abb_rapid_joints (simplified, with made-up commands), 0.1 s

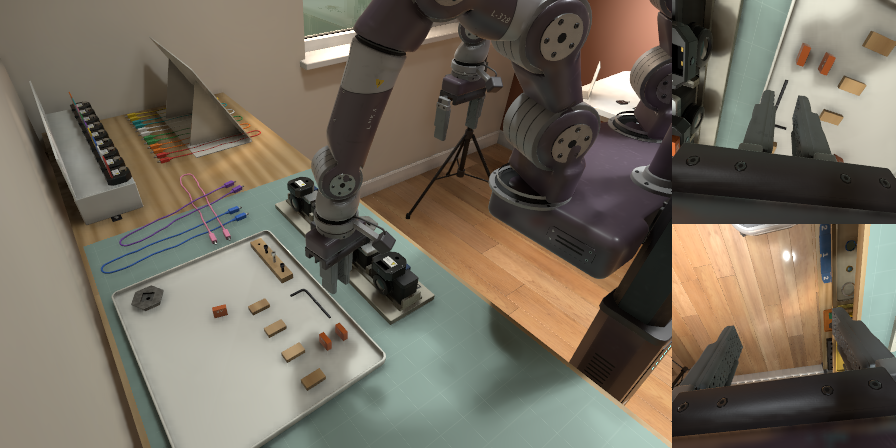R joints -39 13 27 99 0 41 39, 347 45 220, 0 0 -100, 0 100 0, 94. L joints 67 25 29 108 2 17 -59, 190 494 113, 1 0 -100, -18 98 -1, 22. Torso joints 772. Base. Camera -246 797 657, 65 -45 -62, -57 -82 0
T_ROB_R: MoveAbsJ [-38.9,13.3,27.5,98.6,0.1,40.7,38.8], v10, fine, tool0;
T_ROB_R: g_MoveTo 94.0;
T_ROB_L: MoveAbsJ [67.3,24.6,29.4,108.4,2.0,17.4,-58.6], v10, fine, tool0;
T_ROB_L: g_MoveTo 21.5;
Set_torso [771.7];
Set_base [0.0,0.0,0.0];

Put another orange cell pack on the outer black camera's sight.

T_ROB_R: MoveAbsJ [-38.9,13.3,27.5,98.5,0.0,40.7,38.8], v10, fine, tool0;
T_ROB_L: MoveAbsJ [72.6,27.8,30.8,106.6,0.4,14.8,-70.0], v300, fine, tool0;
Set_base [-0.1,0.0,0.0];
